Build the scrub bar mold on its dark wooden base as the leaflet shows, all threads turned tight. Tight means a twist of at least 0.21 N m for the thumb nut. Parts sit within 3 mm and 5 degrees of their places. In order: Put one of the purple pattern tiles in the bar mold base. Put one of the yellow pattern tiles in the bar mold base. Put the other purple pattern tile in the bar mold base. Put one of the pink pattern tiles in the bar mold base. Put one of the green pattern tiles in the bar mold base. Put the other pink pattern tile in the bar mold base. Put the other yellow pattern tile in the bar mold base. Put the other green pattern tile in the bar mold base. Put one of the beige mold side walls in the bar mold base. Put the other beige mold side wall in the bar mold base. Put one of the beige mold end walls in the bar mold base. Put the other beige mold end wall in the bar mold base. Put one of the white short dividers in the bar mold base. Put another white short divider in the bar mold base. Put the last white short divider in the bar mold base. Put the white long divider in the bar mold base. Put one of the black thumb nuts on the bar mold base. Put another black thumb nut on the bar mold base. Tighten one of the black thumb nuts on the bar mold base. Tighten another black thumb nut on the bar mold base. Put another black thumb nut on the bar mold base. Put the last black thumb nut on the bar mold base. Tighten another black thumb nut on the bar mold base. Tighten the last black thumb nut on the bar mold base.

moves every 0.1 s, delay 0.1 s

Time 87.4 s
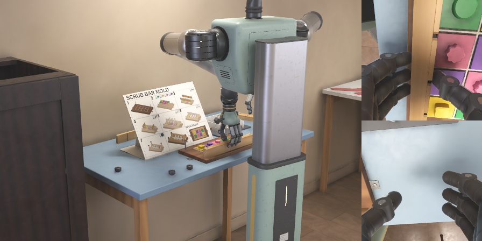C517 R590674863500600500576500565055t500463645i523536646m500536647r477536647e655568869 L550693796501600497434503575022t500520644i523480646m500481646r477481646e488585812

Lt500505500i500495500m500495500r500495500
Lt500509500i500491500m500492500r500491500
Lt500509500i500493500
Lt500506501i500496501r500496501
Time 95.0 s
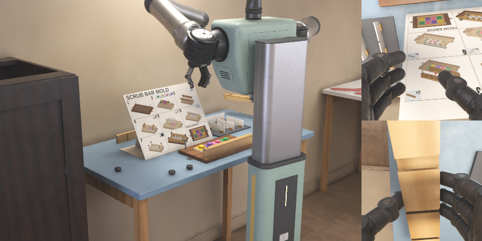C517 R603669916500600500434500425036t500473644i523526646m500526646r477526647e655571869 L517639852500600500415500447040t500530645i523472647m500472647r477472647e473541797

R484454463500509500500e507475494
R481466453500509500500e504481495
R477478447499509500500e501486497
R475489444499510500500e496487500
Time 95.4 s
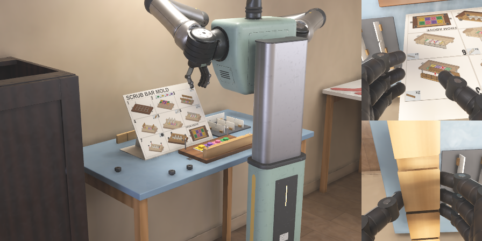C517 R595654899500600501425500434036t500473644i523526646m500526646r477526647e658562866 L517639852500600500415500447040t500530645i523472647m500472647r477472647e473541797

R476496442500510500500e490492503
R475498442500509500500e486495506
R476499444499507501500e483495507
R479499452499505501500
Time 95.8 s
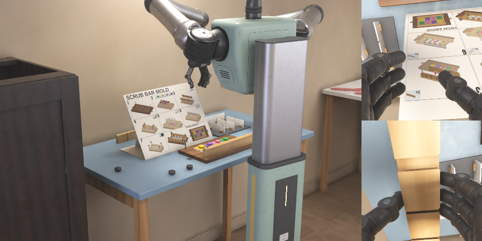C517 R586653878501600501417501444036t500473644i523526646m500526646r477526647e655560867 L517639852500600500415500447040t500530645i523472647m500472647r477472647e473541797

R485499464499503501500
R491499477500502501500
R496499490
R499499497
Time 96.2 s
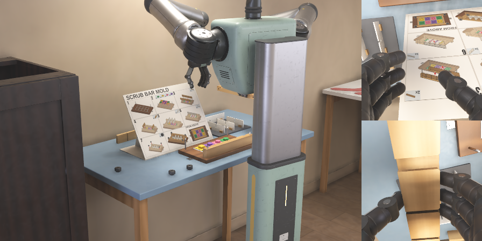C517 R580653865500600501415500448036t500473644i523526646m500526646r477526647e649558870 L517639852500600500415500447040t500530645i523472647m500472647r477472647e473541798

hold
R499499498500500500500
hold
hold
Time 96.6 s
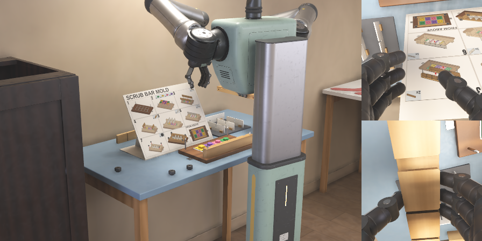C517 R580653865500600500415500448036t500473644i523526646m500526646r477526647e648558870 L517639852500600500415500447040t500530645i523472647m500472647r477472647e473541797

R500498499
R500498498500500501500 L501498499501500499500
R497495497497500507500 L507492503505500492500
R492492494492500514500 L513485507510500484500
